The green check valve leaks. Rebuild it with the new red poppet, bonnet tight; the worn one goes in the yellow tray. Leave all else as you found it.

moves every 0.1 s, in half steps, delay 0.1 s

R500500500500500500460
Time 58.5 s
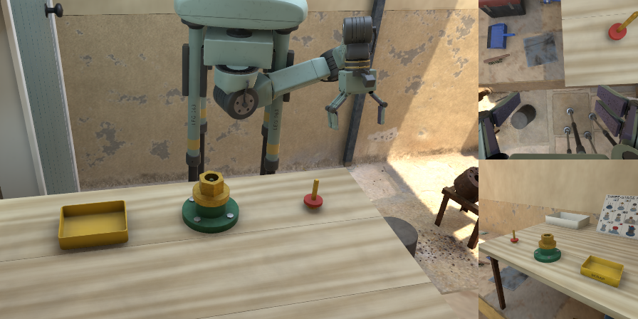C532 R581653539511595470402506481120e582645632

R489488494503510496460e494474501
R473472483505526493460e487440496
R448464464510546488461e484416479
R426470450513564484500e497432447
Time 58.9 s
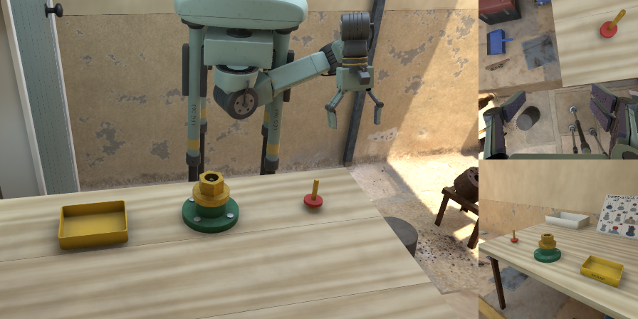C532 R577649537511595471401510493103e580640631

R413480442515574482500e511454419
R411486441515578484500e517470406
R413490442515578484500
R417494444515580486500
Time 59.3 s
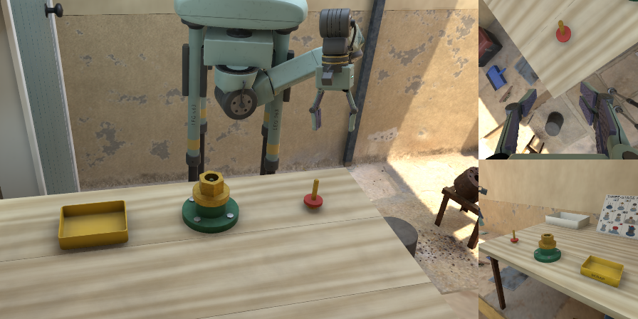C532 R560645525509597477413519545075e581628617

R418496447515580486500
R418498447514580488500
R420498447512580488500
R424500448512578490500
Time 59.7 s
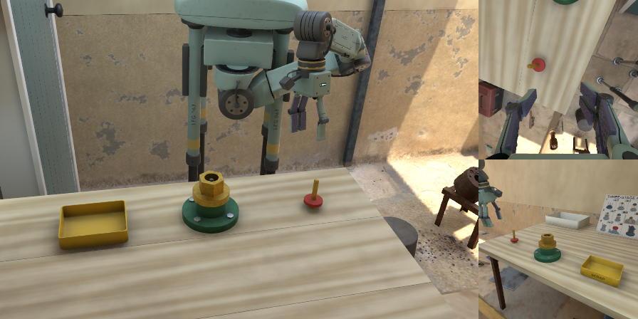C532 R543644514507598483453518586075e583625595

R422500447512580492500
R420500447512582492500
R422500449509580494500
R420502449511582494500e461498403
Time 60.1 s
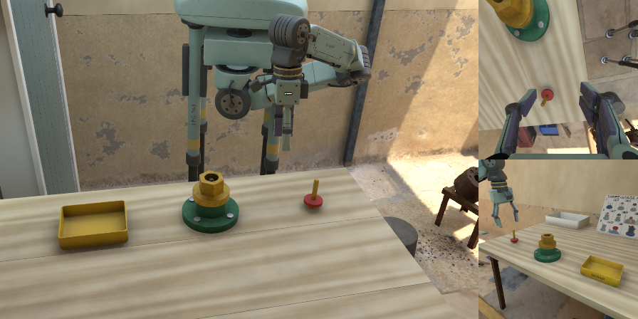C532 R527644503505599488509511599075e579624573

R418502447511582496500e451480420
R415502444509582497500e446482419
R413502444508582499500e441496410
R411504441508582499500
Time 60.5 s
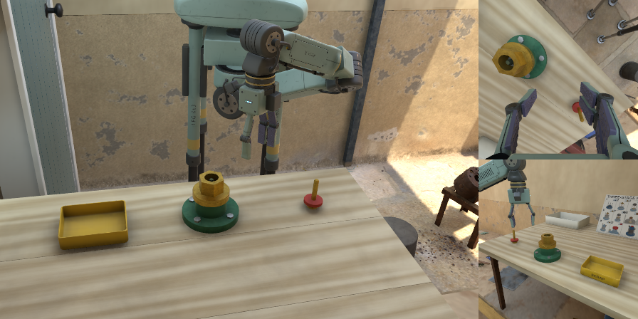C532 R510644492502600494562503578075e569622555

R411506441508578499500
R411508441506572501500
R431512455504554501500
R455512469502538502500e463504467
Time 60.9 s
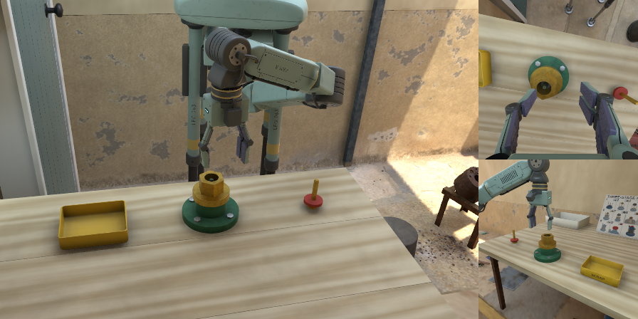C532 R492646480501600500593500536075e555624535

R479508484500520502500e485494491
hold
hold
R500504500500500500490
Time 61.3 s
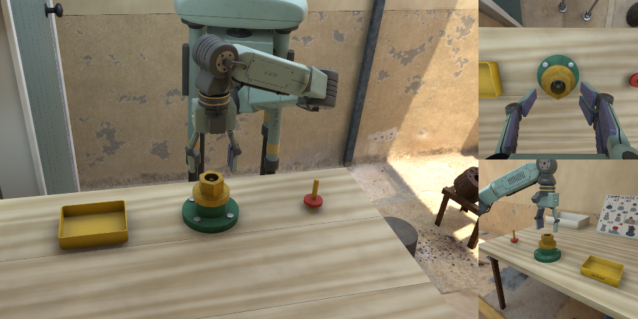C532 R488647477500600500597500524075e550624531

R498520500500502500500
R494538499500504500500
R496548499
R498550500
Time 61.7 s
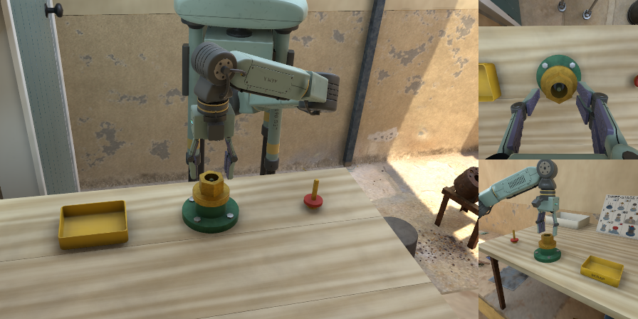C532 R487652477500600500598500522065e551626530

R500540500
R500526500
R502512500
hold
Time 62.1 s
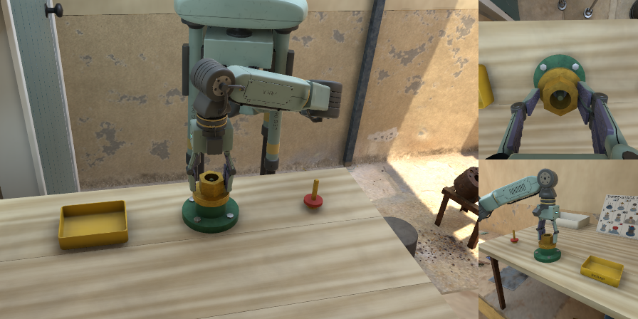C532 R487660477500600500598500522065e553630530

R500500500
hold
hold
R500500500
R500500500500500500460
R500500500500500500460
R500500500500500500460
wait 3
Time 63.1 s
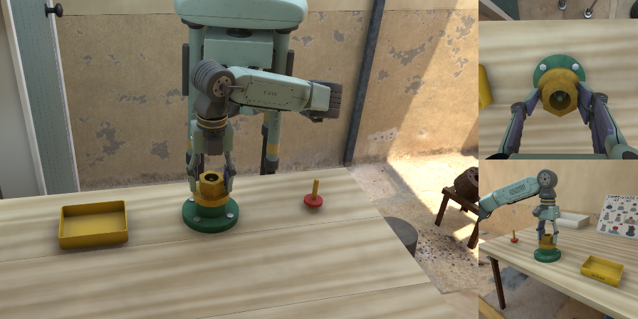C532 R487660477500600500597500522065e553631530

hold
R500500500500500500460
R498500500500500500460
R496500499500500500460
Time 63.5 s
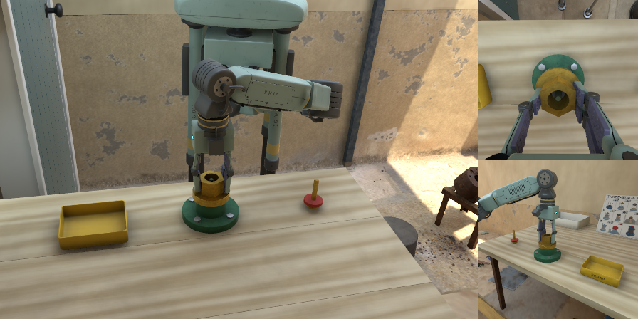C532 R488660477500600500597500523050e553630530

R496500499500502502490
R496500499500502502490
R496500499500494502490
R496500499500458502500
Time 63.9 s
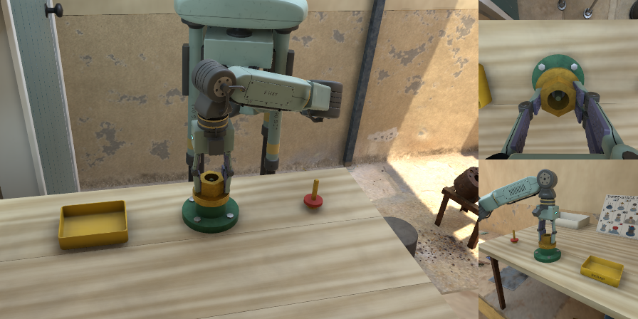C532 R488660477500600500597500523050e553630530

R496500499500414502500
R496500501500390500500
R496500501500384500500
R494500501500386500500
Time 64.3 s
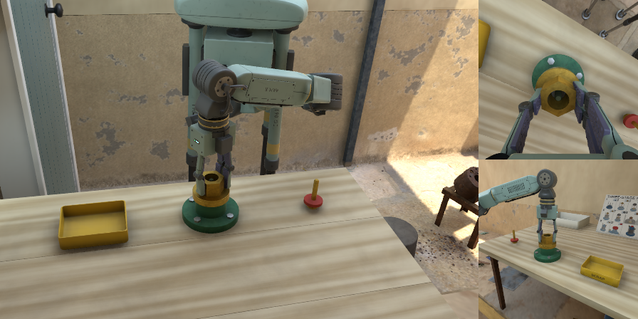C532 R488660477500600500569500573050e553627532

R494500501498388500500
R494500499498386500500e496482509
R494500499500386500500e497492504
R494500499500388502500e500502500
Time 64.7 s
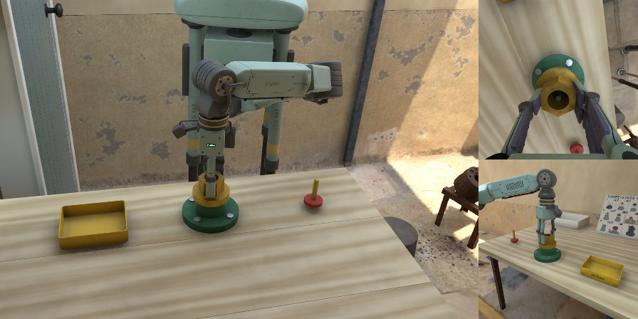C532 R488660477501600500496500600050e553620536

R494500499500386502500e500498502
R494500499498386502500e500504498
R494502497498388502500e501508494
R494502497498386500500e499504496
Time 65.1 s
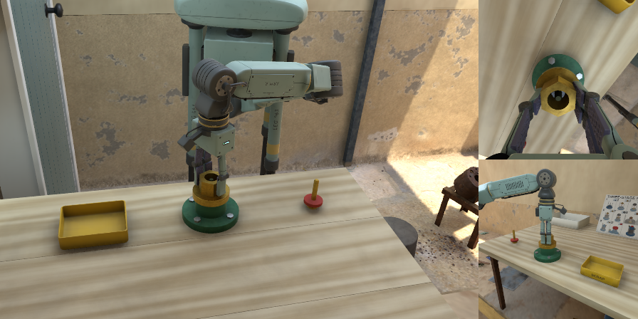C532 R488659478500600501426500567050e553620536

R495502495498386500500e498502498
R497502495498386500500e498498500
R497502495498386500500e500500500
R497502495498386500500e500496502
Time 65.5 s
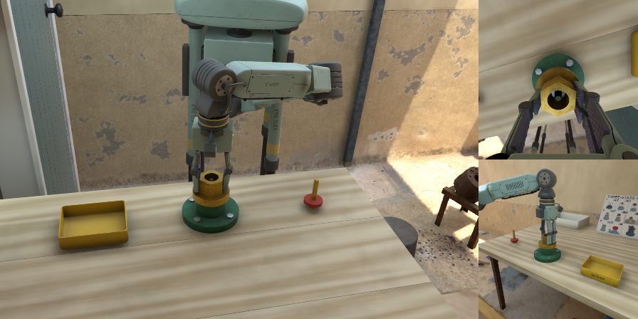C532 R488659478500600501400500494050e553621535

R499502496498384500500e500500500
R499502496498386500500e498498500
R499502496498384498500e498500500
R501502496500386498500e498496502
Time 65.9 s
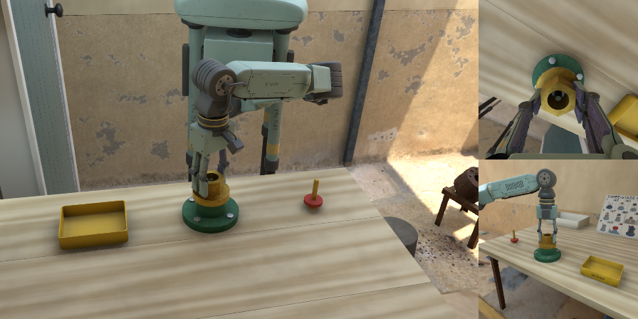C532 R488659478499600500435500424050e553621536

R501502496500388498500e500500500
R500502498500384498500e500496502
R500502498500392498500
R502502498500430500500
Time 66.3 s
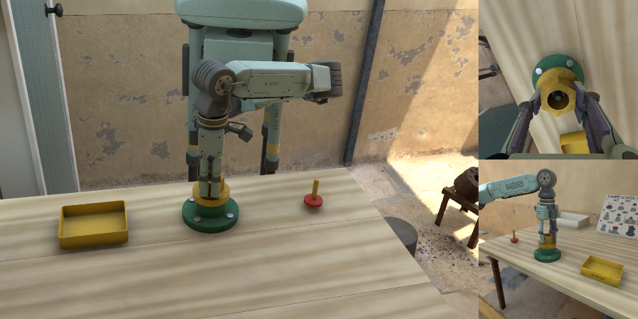C532 R487659477500600500509500400050e553620536

R502502500500472500500
hold
hold
R500500500
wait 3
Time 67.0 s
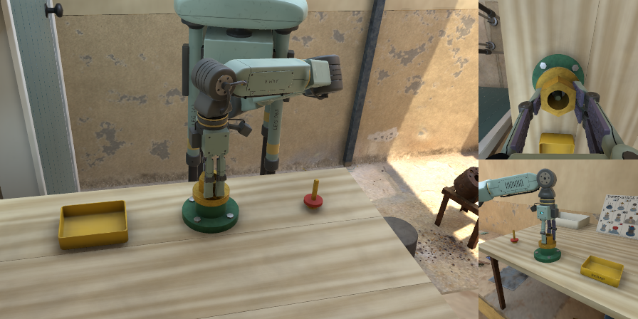C532 R487659477500600500530500405050e552618537

R500500500500500500515
hold
hold
hold
R500500500500504500500
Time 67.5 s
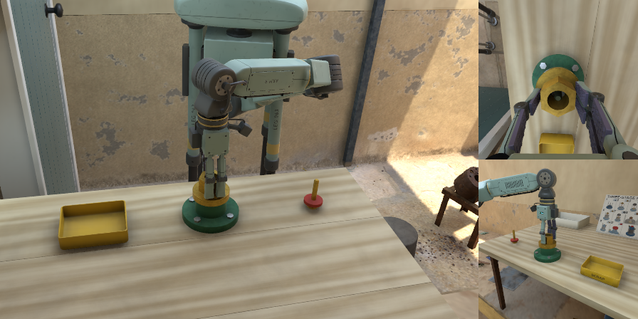C532 R488659477500600500530500405063e553618537

R502500500500536500500
R502502500500580500500
R500502500500606498500
R500502500500614498500
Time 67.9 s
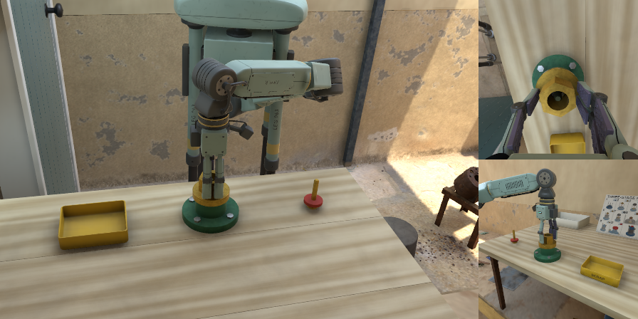C532 R488659477499600500505500400065e553620536

R500500500500612500500
R500500500500612500500e502540478
R500500500500614500500e501530484
R500500500500614500500e499508496
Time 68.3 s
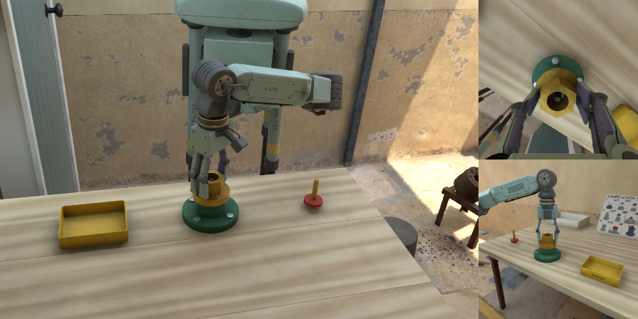C532 R488659477500600500431500427065e554628532

R500500500500614500500
R500500500500612500500e500498502
R500502500500612500500
R500498500498614500500e502496502
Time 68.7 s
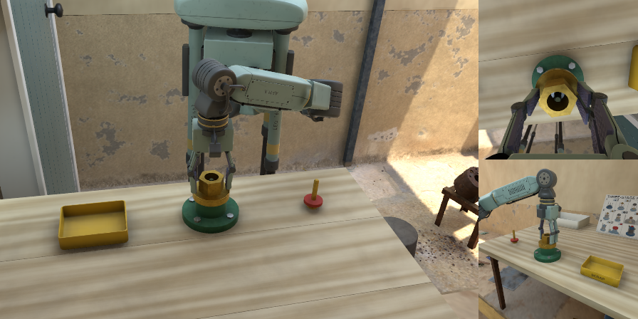C532 R488660477500600500400500499065e553630531

R500500500500614500500e500498500
R500500500500614500500e501488506
R500502500500614500500e500500500
R500500500500614500500e500502500
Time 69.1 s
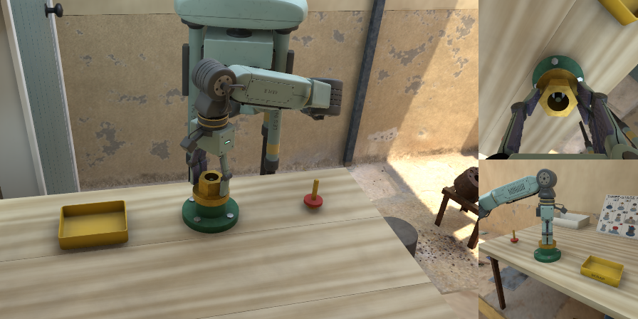C532 R488659477500600500430500572065e554629531

R500500500500616500500e500500500
R500500500500614500500
R500500500500612500500e502498502
R500500500500614500500
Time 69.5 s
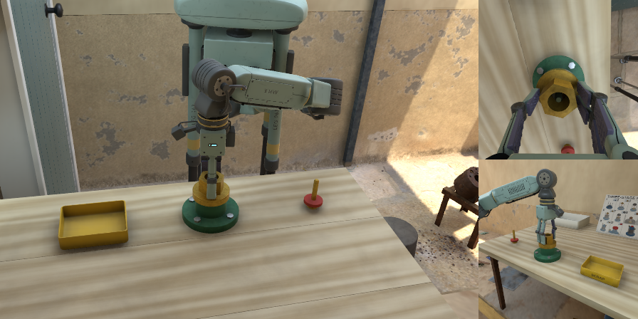C532 R488659477500600500503500600065e554630531

R500498500500612500500e501494504
R498500500500614500500e500500500
R500500500500612500500e499490504
R500500500500614500500e500500500
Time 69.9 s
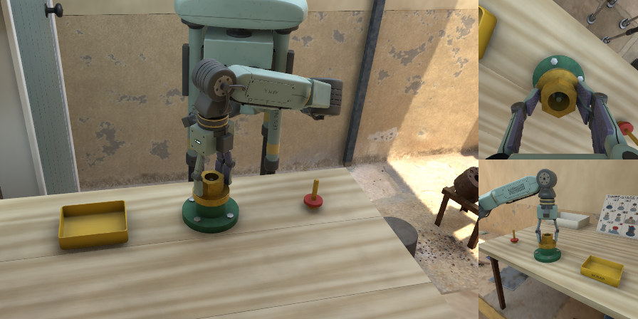C532 R488659477500600500574500567065e554629531

R500500500500616500500e500500500
R500500500500610500500e498498500
R500500500500576500500
R500500500500536500500
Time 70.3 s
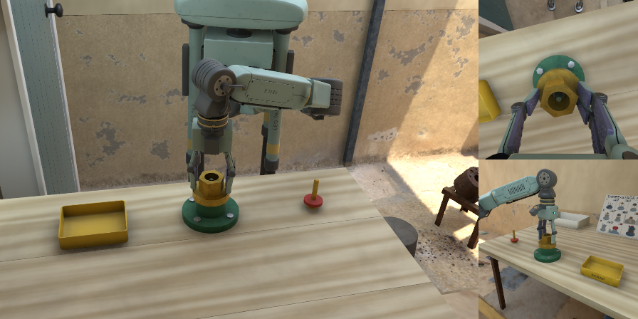C532 R488659477500600500600500494065e553629531

hold
hold
R500500500500498500460
R500500500500498500460
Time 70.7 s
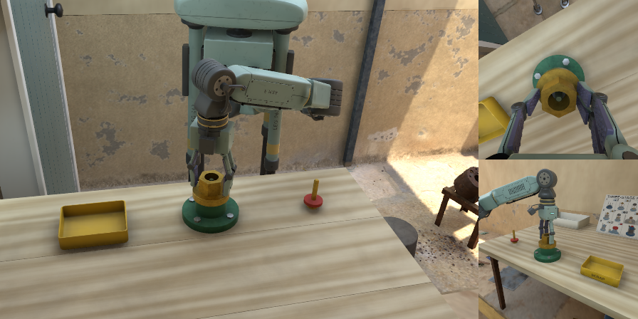C532 R488659477500600500597500478065e553629531

R500500500500500500460
R500500500500500500460
R500500500500500500460
R500500500500500500490
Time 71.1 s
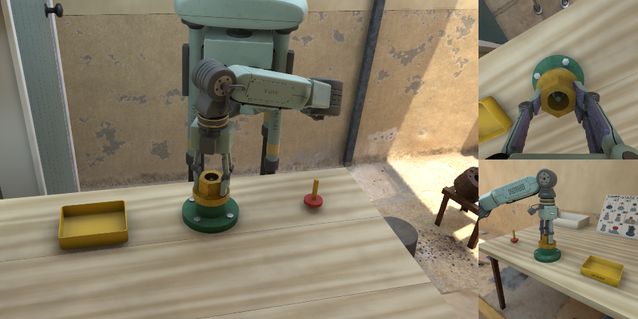C532 R488659477500600500598500478050e553629531

R500500500500498500490
R500500500500464500490
R498500500500420500500
R498500500500394500500e498462520
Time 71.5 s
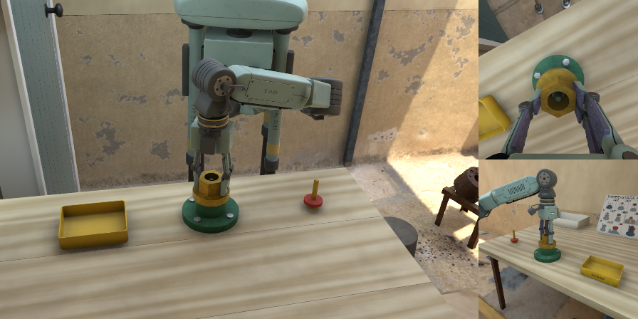C532 R488659477500600500599500487050e554629531

R498500500500388500500
R498500500500386500500
R498500500500386500500e497484508
R498500500500386500500e499492506
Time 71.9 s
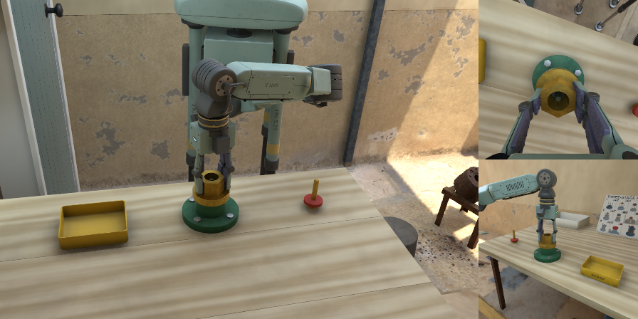C532 R488659477500600500580500560050e553621535

R498500500500386500500e500502498
R498500500500386500500e500496502
R498500500500388500500e500502498
R498500500500386500500e498496502
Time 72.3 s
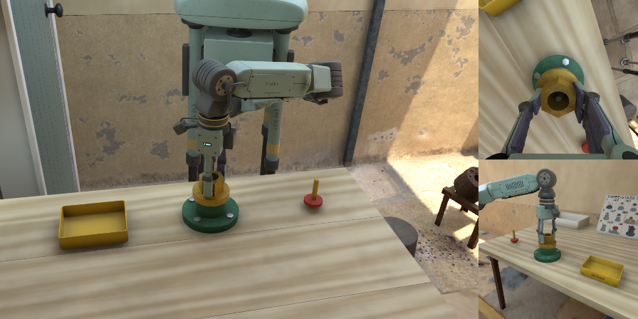C532 R488659477500600500512500599050e553620536

R498500500500384500500e498504498
R498500500500386500500e500504498
R498500500500388500500e501506496
R498500498500388500500e498500498
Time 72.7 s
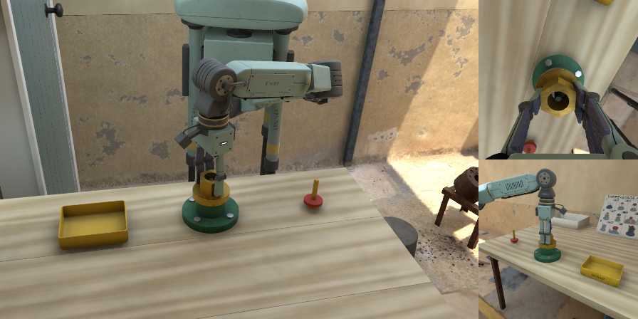C532 R488659477500600500436500577050e553621536

R498500498500386500500e498500498
R498500498500386500500e498498500
R498500498500384500500e498500500
R498500498500388500500e498498500
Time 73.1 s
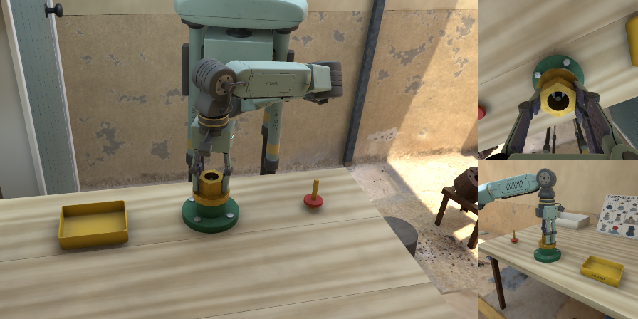C532 R488659477500600500400500507050e553620536

R498500498500386500500e500500500
R498500498500386500500e501508494
R498500498500388500500e500504498
R500500498500388500500e500502498
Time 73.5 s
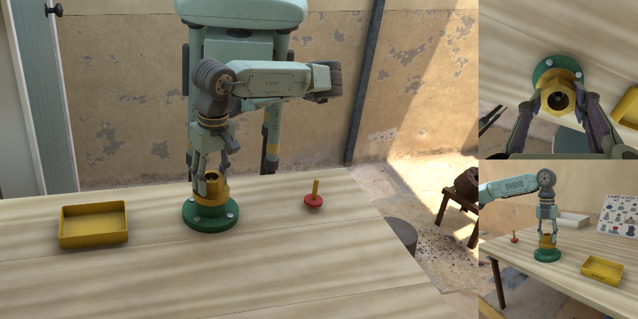C532 R488659477500600500426500433050e553621536

R500500498500386500500e500496502
R500500498500388500500
R500500500500388500500e494476513
R500500500500422500500
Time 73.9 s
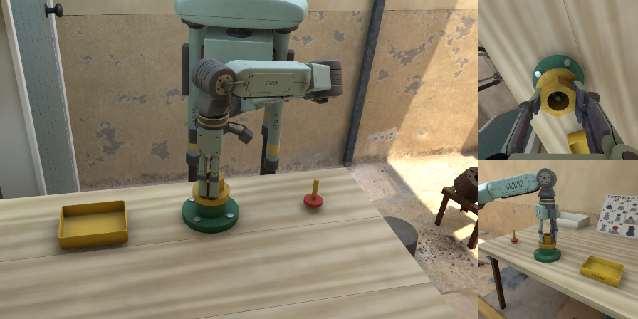C532 R488659477500600500496500400050e553619536

R500502500500464500500
hold
hold
R500502500500500500515
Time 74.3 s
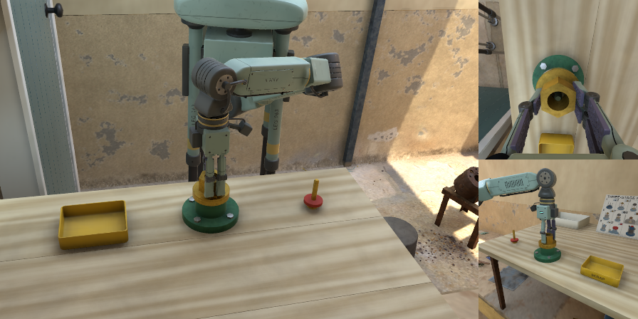C532 R488659477500600500531500405050e552617538

hold
hold
hold
hold
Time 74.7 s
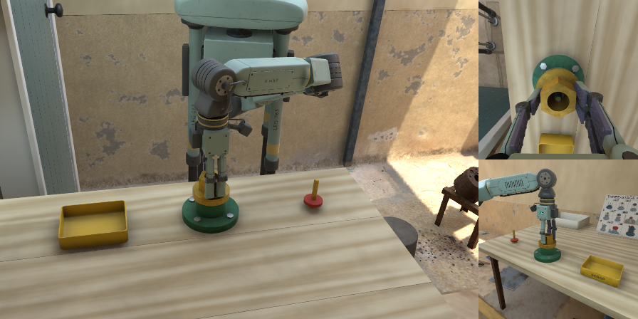C532 R488659477500600500531500405060e552617538

hold
R500500500500504500500
R500500500500536500500e502520486
R500500500500578500500
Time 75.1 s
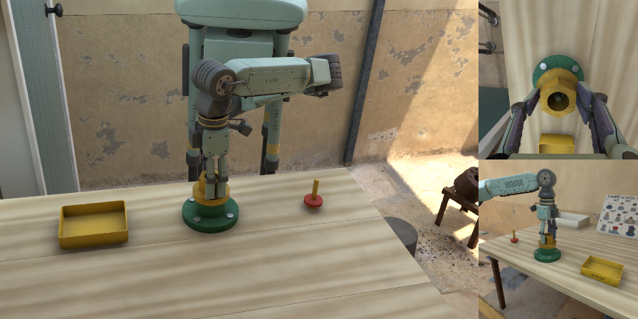C532 R488659477500600500530500405065e552617538

R500500500500606500500
R500500500500614500500
R500500500500614500500
R500500500500614500500
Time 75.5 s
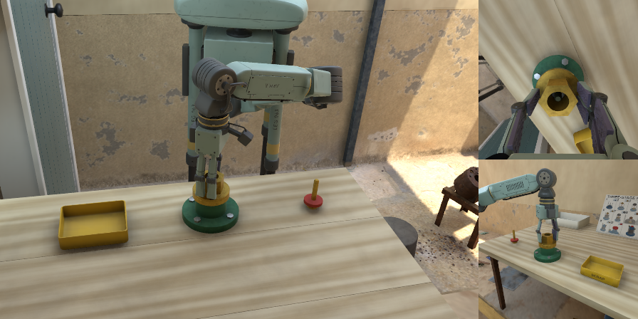C532 R488659477500600500466500406065e554624534

R500500500500614500500
R500500500500612500500e499510494
R500500500500614500500
R500500500498612500500e500494502
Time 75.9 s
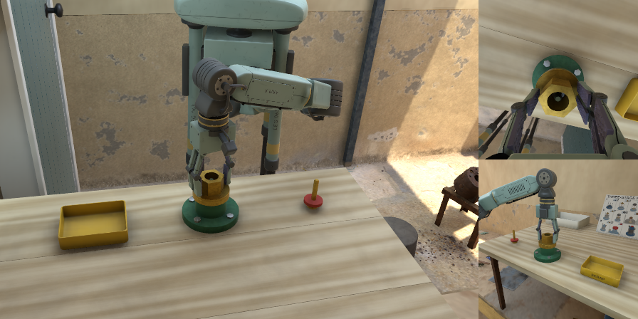C532 R488659477500600500409500460065e554629531

R498502500500614500500
R500500500500616500500e499492504
R500500500500614500500
R502498500498614500500e501490506
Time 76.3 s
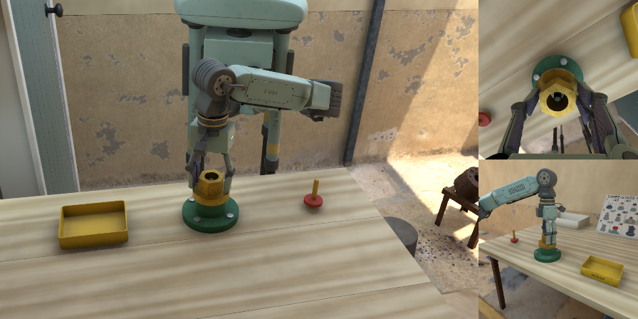C532 R488659477500600501407499538065e553630530

R498500500500612500500e500496502
R500500500500616500500e500496502
R500502500500614500500e500500500
R500502500500612500500
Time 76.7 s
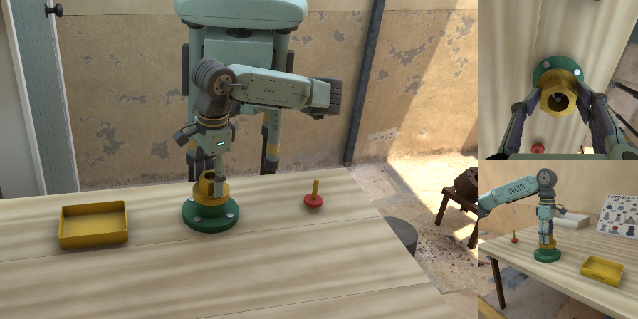C532 R488659477500600500463500593065e553629531

R500500500500614500500e500498500
R500500500500614500500
R500498500500614500500e501494504
R498500500500614500500e500500500
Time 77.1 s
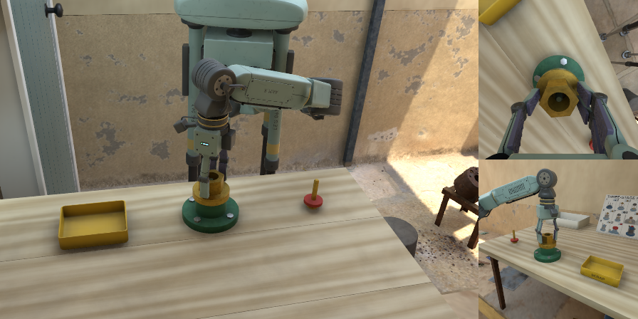C532 R488659477500600500550500587065e553630531

R500500498500614500500e499488506
R500500500500614500500e502500502
R502500500500612500500e500502500
R500500500500610500500e500500500
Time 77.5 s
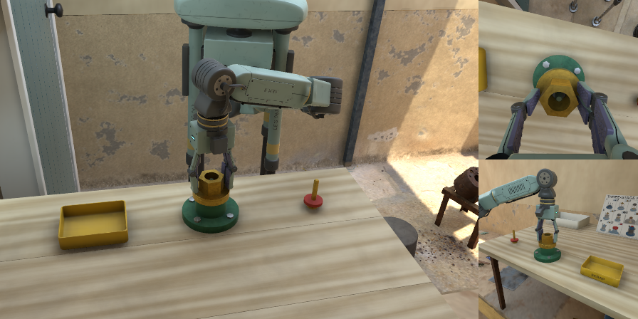C532 R488659477500600500594500533065e553629531

R500500500500576500500
R500500500500534500500
hold
hold
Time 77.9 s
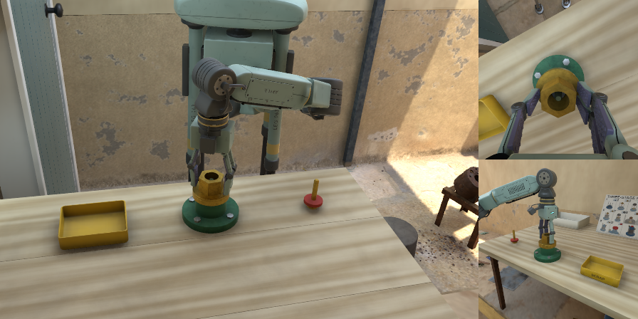C532 R488659477500600500598500479065e554629531

R500500500500500500460
R500500500500500500460
R500500500500500500460
R500500500500500500460
